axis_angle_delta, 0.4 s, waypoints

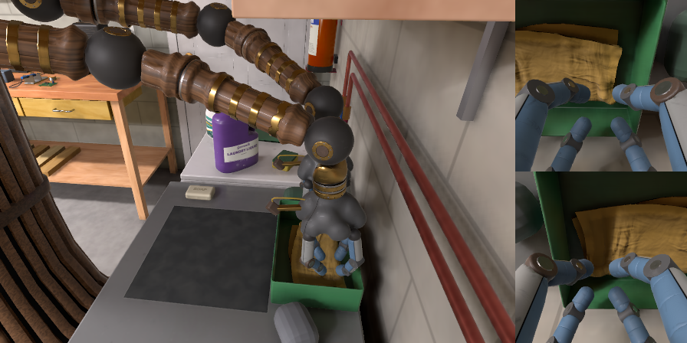R 883 -15 85, 12 1 -99, 60 79 8, 34, tips 0 -27 179, 27 0 179, 0 27 179, -27 0 179. L 861 153 86, 12 2 -99, -79 60 -9, 45, tips 0 33 179, 32 0 179, 0 -32 179, -32 0 179. Base. Camera 856 -530 610, -21 82 -52, 97 25 0

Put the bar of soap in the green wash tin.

right position: -5.3 -3.4 4.0; rotation: -0.12 0.99 0.07 6.6; gripper: 3.4; thumb: 0.0 -0.1 0.0; index: -0.1 0.0 -0.1; middle: 0.0 -0.1 0.0
left position: -6.3 0.5 4.0; rotation: -0.09 0.99 -0.05 7.3; gripper: 9.6; thumb: 0.0 2.7 0.0; index: 2.8 0.0 0.0; middle: 0.0 -2.8 0.0; ring: -2.8 0.0 0.0
base: 0.0 0.0 0.0
